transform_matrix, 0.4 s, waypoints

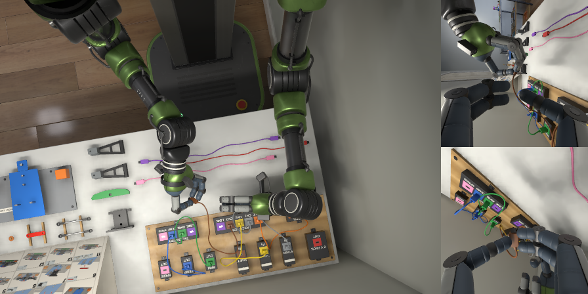R 502 -98 117, 59 23 -77, -68 66 -32, 8, tips 0 -13 128, 12 12 130, -12 12 130. L 520 -26 147, -16 -95 -26, 9 25 -97, 13, tips 0 16 129, 12 -15 130, -12 -14 130. Base. Camera 461 -22 1401, -7 2 -100, 17 98 0
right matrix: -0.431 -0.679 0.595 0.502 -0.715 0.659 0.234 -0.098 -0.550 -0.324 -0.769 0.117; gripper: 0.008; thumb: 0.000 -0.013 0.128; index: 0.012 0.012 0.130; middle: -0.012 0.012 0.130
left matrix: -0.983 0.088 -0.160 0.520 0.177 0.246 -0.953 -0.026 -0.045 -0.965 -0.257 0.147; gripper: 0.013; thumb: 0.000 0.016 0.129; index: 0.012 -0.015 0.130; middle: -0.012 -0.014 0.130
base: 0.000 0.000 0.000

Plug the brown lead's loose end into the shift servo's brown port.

right matrix: -0.427 -0.629 0.650 0.502 -0.670 0.703 0.240 -0.085 -0.608 -0.332 -0.721 0.122; gripper: 0.000; thumb: 0.000 -0.005 0.124; index: 0.012 0.006 0.127; middle: -0.012 0.006 0.127
left matrix: -0.983 0.088 -0.158 0.516 0.175 0.245 -0.953 -0.049 -0.045 -0.965 -0.257 0.141; gripper: 0.014; thumb: 0.000 0.016 0.130; middle: -0.012 -0.015 0.131
